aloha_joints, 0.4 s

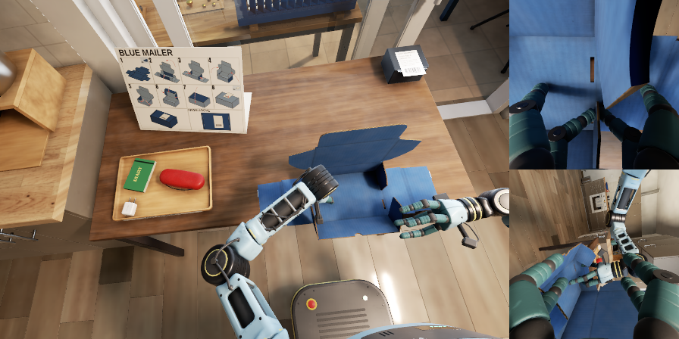R joints 0 62 -16 123 136 -58 -70, 341 -96 134, -7 99 -16, 17 17 97, 75, tips 19 -46 130, 19 45 131, -19 46 131, -19 -45 131. L joints 59 34 -65 104 60 -98 -31, 475 113 17, 13 0 -99, 2 100 0, 112, tips 18 67 131, 19 -66 131, -19 -3 128, -19 11 132. Torso joints 592. Base. Camera 228 236 859, 41 5 -91, -11 -99 -10
[1.025, 0.592, -1.136, 1.813, 1.043, -1.703, -0.534, 1.00, 0.018, 0.067, 0.131, 0.019, -0.066, 0.131, -0.019, -0.003, 0.128, -0.019, 0.011, 0.132, 0.008, 1.086, -0.283, 2.154, 2.370, -1.018, -1.224, 0.67, 0.019, -0.046, 0.130, 0.019, 0.045, 0.131, -0.019, 0.046, 0.131, -0.019, -0.045, 0.131, 0.592, 0.000, 0.000, 0.000]

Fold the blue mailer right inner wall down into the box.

[1.012, 0.589, -1.150, 1.795, 1.028, -1.681, -0.543, 1.00, 0.018, 0.066, 0.131, 0.019, -0.065, 0.131, -0.019, 0.003, 0.125, -0.019, -0.001, 0.127, 0.227, 0.993, -0.407, 2.003, 2.330, -1.083, -1.053, 0.67, 0.019, -0.045, 0.131, 0.019, 0.045, 0.131, -0.019, 0.046, 0.131, -0.019, -0.046, 0.131, 0.591, 0.000, 0.000, 0.000]
